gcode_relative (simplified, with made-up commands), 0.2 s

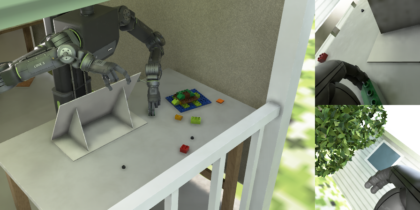R 468 -342 414, 48 13 -87, 84 22 50, 69, tips 13 -1 104, 20 80 105, 5 80 105, -8 34 55, -18 33 50. L 336 84 18, 0 0 -100, -55 83 0, 58, tips 13 -5 105, 20 -75 105, 6 -75 105, -8 -34 51, -17 -33 46. Base. Camera 1177 -1262 1077, -43 72 -55, 86 51 0

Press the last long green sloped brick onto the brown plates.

T1 G91 G1 X0.0 Y0.0 Z0.0 A0.0 B0.0 C0.0 S68.8
T2 G91 G1 X0.8 Y-0.6 Z2.6 A0.0 B0.1 C-0.5 S43.0
T2 M100 (ring) -0.9 0.1 -2.0
T2 M100 (little) 0.2 0.1 -1.0
